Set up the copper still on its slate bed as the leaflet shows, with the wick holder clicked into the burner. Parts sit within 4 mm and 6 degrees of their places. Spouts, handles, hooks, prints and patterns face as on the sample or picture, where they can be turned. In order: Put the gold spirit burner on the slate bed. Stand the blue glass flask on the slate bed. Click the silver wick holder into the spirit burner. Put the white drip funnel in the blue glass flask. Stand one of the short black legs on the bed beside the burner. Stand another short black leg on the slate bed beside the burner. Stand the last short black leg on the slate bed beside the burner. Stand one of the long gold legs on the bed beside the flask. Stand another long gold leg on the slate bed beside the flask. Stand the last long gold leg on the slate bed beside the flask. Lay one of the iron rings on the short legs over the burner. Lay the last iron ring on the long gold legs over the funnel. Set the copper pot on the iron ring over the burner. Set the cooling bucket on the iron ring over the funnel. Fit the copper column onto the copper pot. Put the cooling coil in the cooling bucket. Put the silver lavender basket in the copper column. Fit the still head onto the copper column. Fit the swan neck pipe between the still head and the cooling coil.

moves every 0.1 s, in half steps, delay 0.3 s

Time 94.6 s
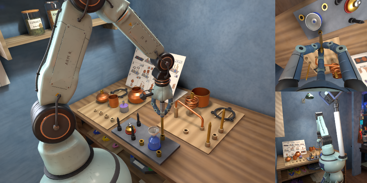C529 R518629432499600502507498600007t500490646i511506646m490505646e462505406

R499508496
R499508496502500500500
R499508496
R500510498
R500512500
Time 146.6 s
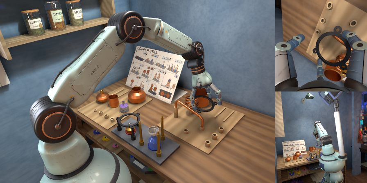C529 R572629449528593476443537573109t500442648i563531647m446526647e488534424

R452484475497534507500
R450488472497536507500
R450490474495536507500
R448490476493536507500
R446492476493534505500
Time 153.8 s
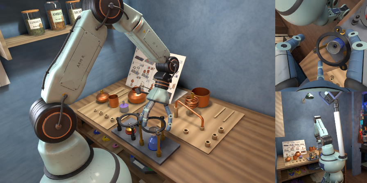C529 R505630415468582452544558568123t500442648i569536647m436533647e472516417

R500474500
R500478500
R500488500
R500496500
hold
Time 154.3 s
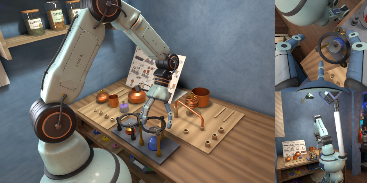C529 R505626415468582452545558568125t500442648i568539647m435537647e470514416

hold
R499484506502500500500t500501499i490495500m509495500
R499470518504498501500t500501498
R496466542508492501500i491495499m509495499
R493472568512488502500i491495499m509495499
R486486587516482503500t500501500i491494500m509495500
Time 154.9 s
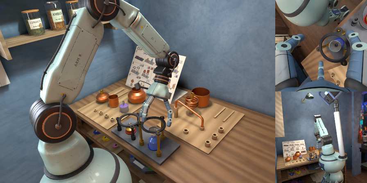C529 R505623416468582452544558569122t500442648i566538647m436536647e469513415

R482502598518478503500t500502500i490494500m510494500
R475514599522476504500t500504500i489494500m511494500
R472520594524474502500t500506500i490494500m510495500
R473522589522472502500t500506500i496498500m504498500
R474524585522472502500t500507500i496497500m503498500
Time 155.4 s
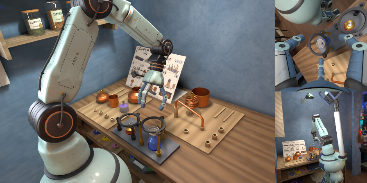C529 R502618435473586458533550580097t500444647i550529647m451528647e463512419

R474524583522472500500t500497500i497498500m503498500
R479522581522472500500t500509499i482489497m517490497
R481522582522470500500t500504500i498499500m501500500
R483520582521470498500t500518497i482490495m517490495
R482520584521470496500t500499500i507504501m492504501
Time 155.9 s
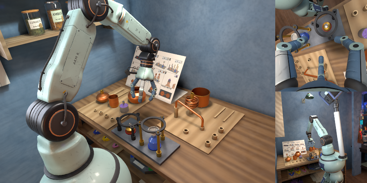C529 R495624460481593469509533594078t500451647i541524647m460523647e458515427

R486520587521470496500m493504501
R487518589519470495500
R489518592517470495500t500497501
R490518596517470495500
R491518600518470493500
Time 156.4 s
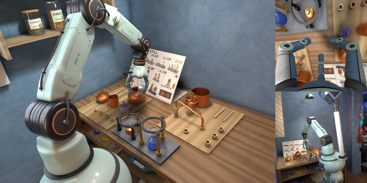C529 R490629483489598483482515597064t500458646i534519646m466519646e455520435

R494518599516474493500
R493520594513478494500
R495520582509484496500
R496518564507490497500
R498518544
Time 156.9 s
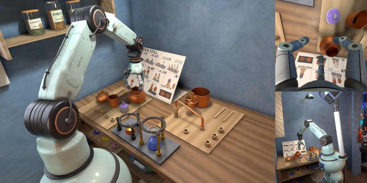C529 R488634509498600495456503590074t500455647i539522646m461522647e453531445

R500514524502498498500
R500508510
hold
hold
hold
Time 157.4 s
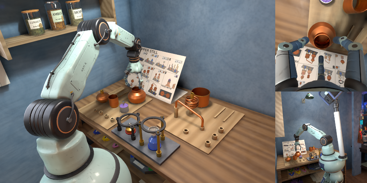C529 R487639525500600500448500586074t500455647i539522646m461522647e454542452

hold
R500502500
R498506500
R498510500
R498512500
R498512500502500500500
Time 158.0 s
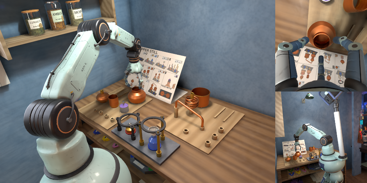C529 R487639525501600500448500586074t500455647i539522646m461522647e454542453

R498510500
R498510500
R500510500
R500510500
R500510500
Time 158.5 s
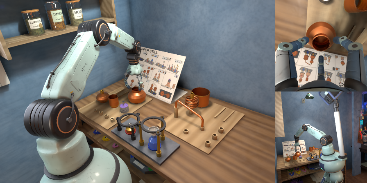C529 R486642525500600501448499586074t500455647i539522646m461522647e453543453

R498512500
R500510500
R500510500
R500510500
R500510500
